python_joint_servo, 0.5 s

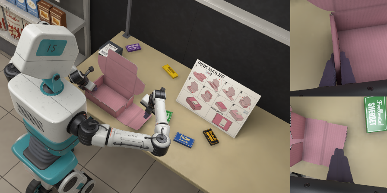R joints 83 60 -90 100 -87 72 -144, 479 -262 83, 8 23 -97, 5 -97 -23, 0. L joints 96 28 -129 121 -141 66 -65, 464 129 20, 53 1 -84, 3 -100 0, 9. Torso joints 364. Base. Camera -507 -813 1635, 55 32 -77, 62 -78 11
right.servo_j([1.442, 1.050, -1.577, 1.754, -1.524, 1.257, -2.505])
right.gripper.move(0.000)
left.servo_j([1.682, 0.495, -2.249, 2.113, -2.455, 1.144, -1.141])
left.gripper.move(0.009)
torso.move(0.364)
base.move(0.000, 0.000, 0.000)

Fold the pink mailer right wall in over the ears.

right.servo_j([1.348, 1.069, -1.597, 1.682, -1.543, 1.161, -2.607])
left.servo_j([1.682, 0.493, -2.250, 2.100, -2.427, 1.130, -1.159])
left.gripper.move(0.008)
